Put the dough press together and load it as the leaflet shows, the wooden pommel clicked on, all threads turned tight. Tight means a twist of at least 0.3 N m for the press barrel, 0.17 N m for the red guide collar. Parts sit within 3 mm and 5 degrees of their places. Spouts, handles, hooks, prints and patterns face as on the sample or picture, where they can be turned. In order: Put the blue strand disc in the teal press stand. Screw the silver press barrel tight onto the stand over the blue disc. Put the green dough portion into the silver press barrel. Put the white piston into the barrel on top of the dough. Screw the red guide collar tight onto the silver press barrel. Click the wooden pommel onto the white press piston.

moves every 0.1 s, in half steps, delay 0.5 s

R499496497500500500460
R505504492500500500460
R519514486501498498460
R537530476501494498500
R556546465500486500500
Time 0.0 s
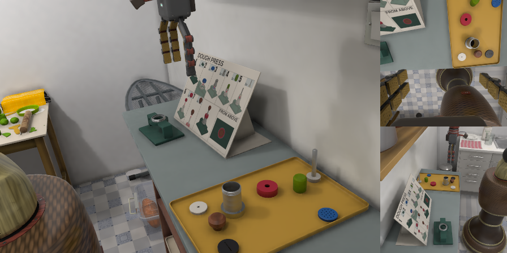C525 R491559448499600500533500406132e413448390

R570558457500476500460
R577562455499464497460
R576562452499456497460
R575560454499452497460
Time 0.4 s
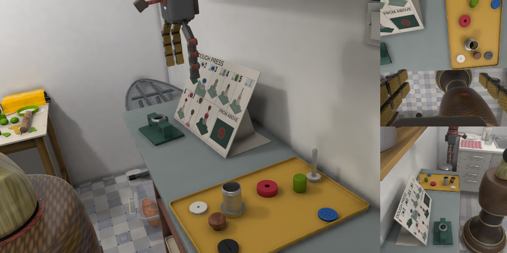C525 R496564444500600500536500407122e416449391

R575560454499452497500
R575562454499452497500
R575562454499452497500
R575562454499450497500
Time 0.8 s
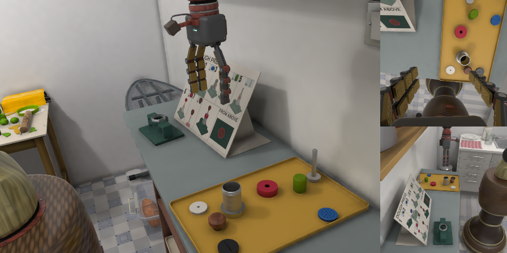C525 R511577436499600500557501418091e430454395

R577562455499450497500
R577562455499450497500
R577562455499452497500
R575562454501452498500
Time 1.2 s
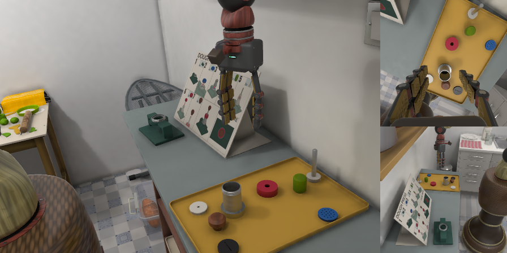C525 R527591427499600500582501443060e446462396

R574564455501452498500
R573566457500454496500
R572566459500464496500
R566566461499474497500
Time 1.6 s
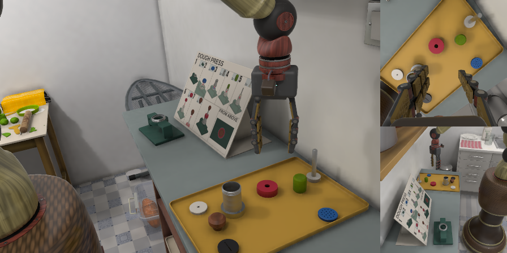C525 R544605417499600500597501476060e462473395

R550560471499484497500
R530546484
R512524493
hold
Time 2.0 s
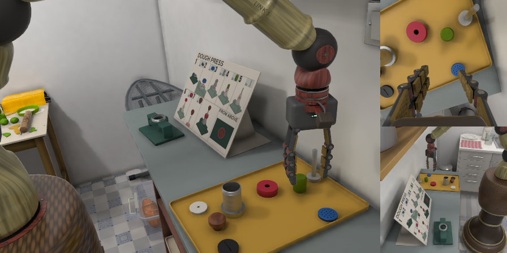C525 R562622407499600501599501510060e477486392

R497498501
hold
hold
hold
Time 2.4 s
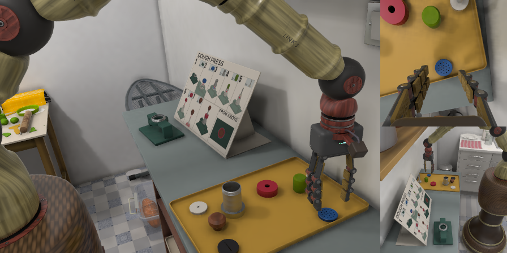C525 R568631404499600500599501515060e485496391

R497496501
R496492500
hold
hold
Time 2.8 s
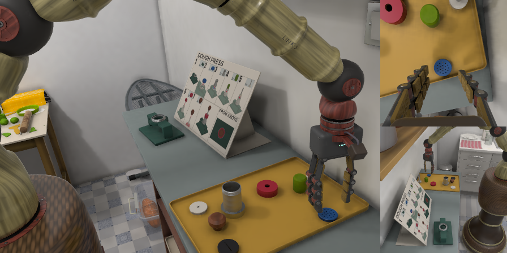C525 R568631404500600500599500515060e485496391

hold
R497498501
R497504501
R496512500
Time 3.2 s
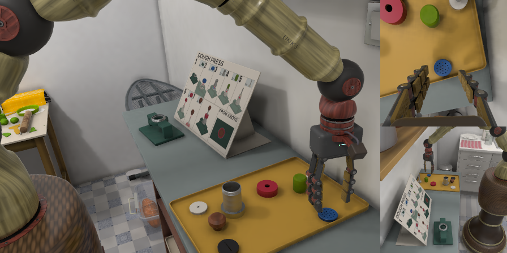C525 R568630404500600500599500515060e485496391

R496522500
R498528499
R498524499
R498514499500498500474
R497504501
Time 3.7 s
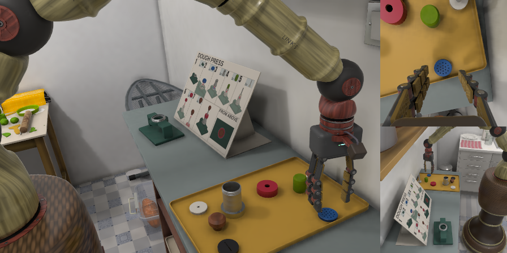C525 R567632404500600500599500515060e485497391

R497500501
hold
hold
hold
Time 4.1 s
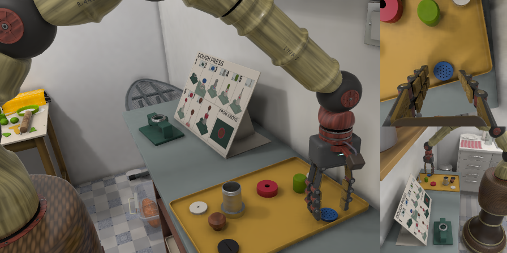C525 R567637404500600500599500515060e487500391

hold
hold
hold
R498496499498500499521
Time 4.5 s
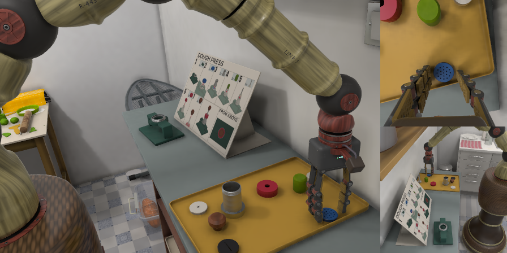C525 R567638404500600500599500516040e487500391

hold
hold
hold
hold
hold
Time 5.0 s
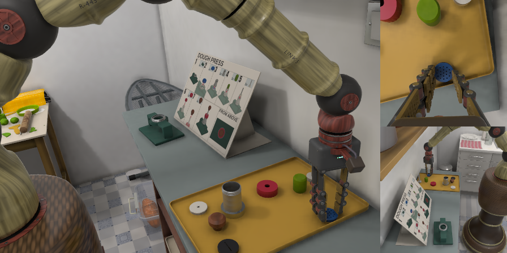C525 R567638404500600500599500516034e487500391

hold
hold
hold
hold
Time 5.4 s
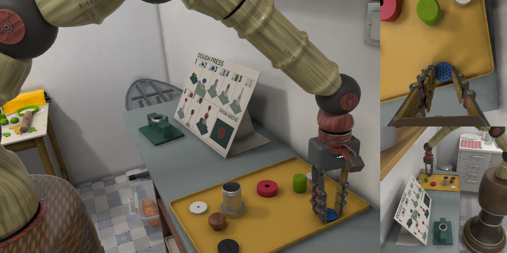C525 R567638404500600499599500516041e487500392

hold
hold
R496500502
R498502503
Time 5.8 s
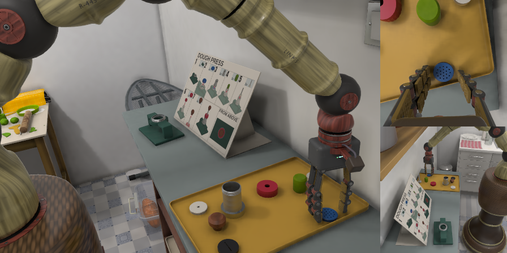C525 R567638404500600499599500516055e487500391

R498504503
R499502502501500498479
R497500501
R498498499
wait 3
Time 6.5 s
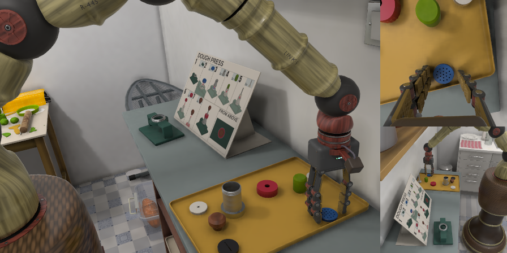C525 R567640404500600500599500516055e487501392

hold
hold
hold
R494480501500500500490
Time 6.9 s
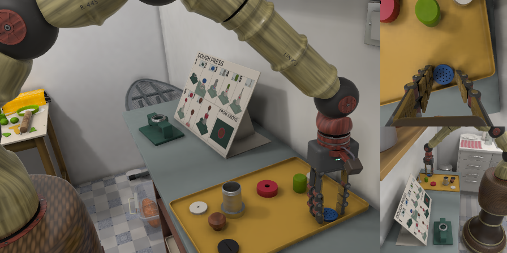C525 R567640404501600500599499516042e487501392

R488462507
R471442522
R453436539
R437442557
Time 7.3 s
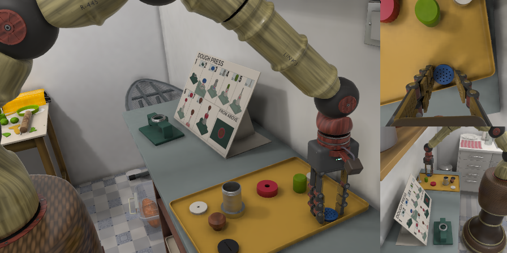C525 R567640404501600500599499516042e487501392

R427460569501498503500
R427478576501494503500
R429486580501494503500
R431492581501494503500
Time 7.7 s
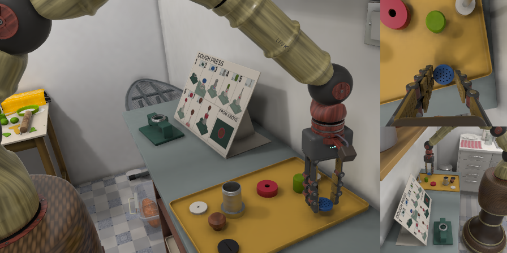C525 R562630409501600500599499516042e481492394

R432494582502492501500
R432494582502492501500
R431494584502492501500
R432490582502492501500
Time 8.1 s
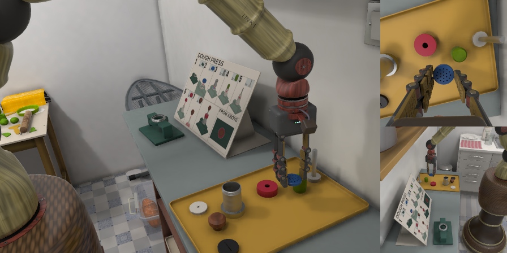C525 R547624425501600500598500519041e471484401

R432488582502492501500
R433486581502492501500
R432486580502492501500
R432486580502492501500
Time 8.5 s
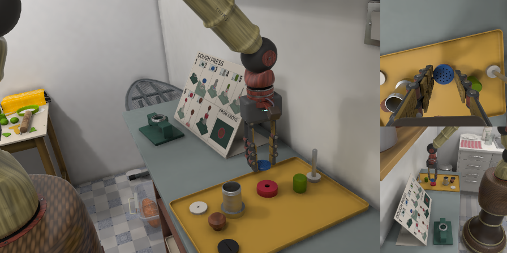C525 R531623446500600500597500525041e463480410

R432484582502492501500
R432484582502492501500
R433484581502492501500
R433484581502492501500
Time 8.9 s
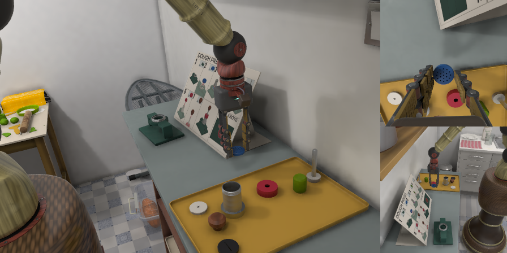C525 R516621464501600500595500531041e455478419

R433484581502494501500
R432486582502494501500
R432486582502492501500
R432486580502492501500
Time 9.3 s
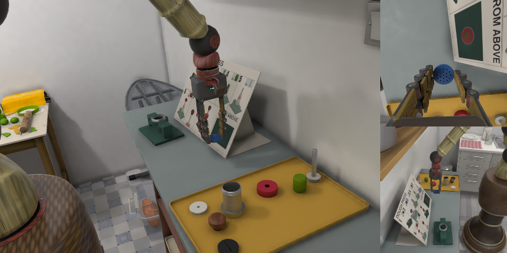C525 R502618482501600500593500536041e447477427

R432486580502492501500
R433486581502492501500
R433486581502492501500
R432488580502494501500
